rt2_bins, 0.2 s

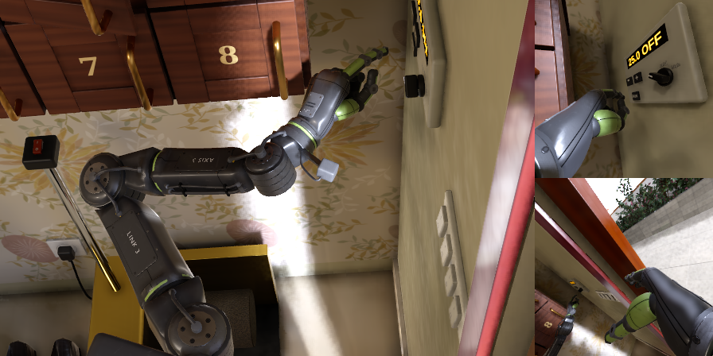R 313 -105 1443, -16 95 -27, 98 17 4, 96, tips 15 -12 123, 21 106 124, 4 106 125, -13 107 122, -28 104 102. L 343 576 1287, 77 41 -48, -13 -64 -76, 0, tips 33 -78 94, 29 -110 121, 5 -40 64, -10 -37 59, -22 -37 54. Camera 244 -309 2412, -6 55 -83, 99 -5 -10

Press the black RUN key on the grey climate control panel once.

0 128 128 128 128 128 128 0 128 128 128 128 128 128 128 128 128 128 128 128 128 128 128 128 128 128 128 128 128 255 128 128 128 128 128 128 128 128 128 128 128 128 128 128 128
